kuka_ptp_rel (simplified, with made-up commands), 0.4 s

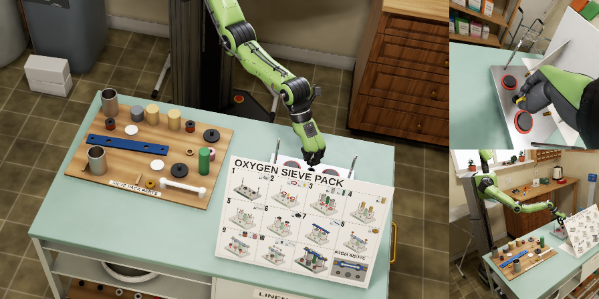R joints 48 3 52 -64 4, 731 -197 83, -1 0 -100, 100 -10 -1, 6, tips 15 35 124, 23 56 125, 6 56 125, -10 43 56. Torso joints 757. Base. Camera 1471 -1108 1500, -50 39 -78, 58 81 4

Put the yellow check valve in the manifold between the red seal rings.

PTP_REL {A1 3.06, A2 0.17, A3 -6.68, A4 3.63, A5 -0.23}
GRIP(0.0)
SET_thumb({thumb_x -1.0, thumb_y -4.4, thumb_z 0.9})
SET_index({index_x 0.0, index_y 1.9, index_z 0.8})
SET_middle({middle_x 0.4, middle_y 0.9, middle_z 0.1})
